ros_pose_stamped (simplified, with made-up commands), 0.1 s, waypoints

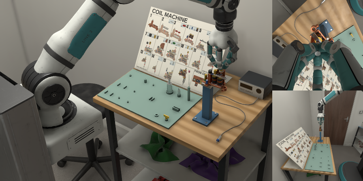R 676 -166 277, 0 0 -100, -8 100 0, 8, tips 0 -12 146, 11 -4 147, 7 10 147, -7 10 146, -11 -4 147. Base. Camera -444 -944 1162, 54 60 -59, 71 -70 -6
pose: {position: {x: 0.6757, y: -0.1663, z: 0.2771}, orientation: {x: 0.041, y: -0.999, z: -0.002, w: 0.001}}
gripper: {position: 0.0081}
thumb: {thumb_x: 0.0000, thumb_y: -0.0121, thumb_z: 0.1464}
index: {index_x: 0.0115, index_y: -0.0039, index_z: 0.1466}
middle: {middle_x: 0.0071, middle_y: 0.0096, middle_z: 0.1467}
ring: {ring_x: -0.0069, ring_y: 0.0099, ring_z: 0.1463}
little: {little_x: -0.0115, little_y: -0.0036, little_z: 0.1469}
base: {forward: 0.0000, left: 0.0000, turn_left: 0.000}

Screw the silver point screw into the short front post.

pose: {position: {x: 0.6756, y: -0.1668, z: 0.2779}, orientation: {x: -0.282, y: -0.959, z: -0.002, w: 0.001}}
gripper: {position: 0.0000}
thumb: {thumb_x: 0.0000, thumb_y: -0.0042, thumb_z: 0.1425}
index: {index_x: 0.0010, index_y: 0.0000, index_z: 0.1400}
middle: {middle_x: -0.0003, middle_y: 0.0007, middle_z: 0.1403}
ring: {ring_x: -0.0017, ring_y: 0.0009, ring_z: 0.1410}
little: {little_x: 0.0004, little_y: -0.0002, little_z: 0.1399}
base: {forward: -0.0001, left: 0.0002, turn_left: 0.001}
